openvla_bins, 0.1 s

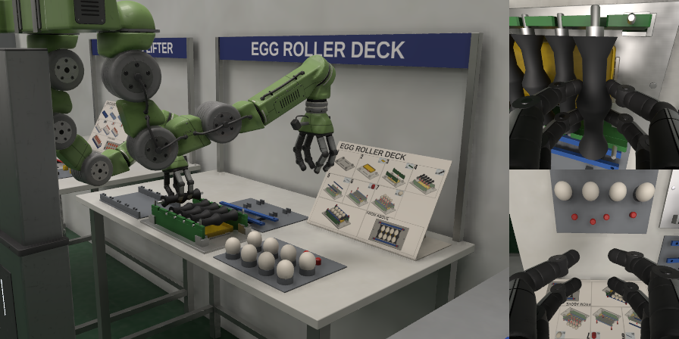R 165 -9 1454, 0 97 23, -68 -17 71, 30, tips 18 -23 146, 18 23 147, -18 23 147, -18 -23 147. L -246 92 1778, 19 98 1, -63 12 77, 21, tips 19 18 146, 18 -19 146, -18 -18 146, -18 18 146. Base. Camera 1434, 0 -97 -23

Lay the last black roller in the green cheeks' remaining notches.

128 128 128 128 128 128 63 128 128 128 128 128 128 128 128 128 128 128 128 128 130 129 128 128 128 13 128 128 128 128 128 128 128 128 128 128 128 128 128 128 128
